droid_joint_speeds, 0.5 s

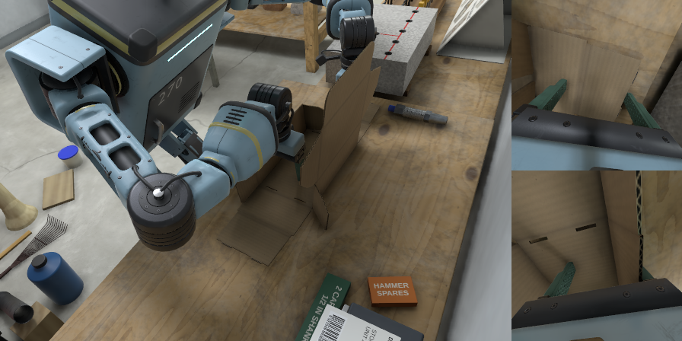R joints 105 28 -88 118 76 -86 7, 398 -51 16, 1 11 -99, -99 12 1, 83. L joints 102 51 -80 112 80 -87 55, 467 229 17, -1 -6 -100, 9 99 -6, 105. Torso joints 367. Base. Camera 726 -613 658, -42 58 -70, 87 47 -14

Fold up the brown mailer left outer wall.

[-0.01, 0.00, 0.00, -0.01, 0.00, 0.01, -0.01, 0.24, 0.09, 0.08, 0.20, 0.03, 0.42, 0.11, -0.06, 0.06, 0.003, 0.000, 0.000, 0.000]
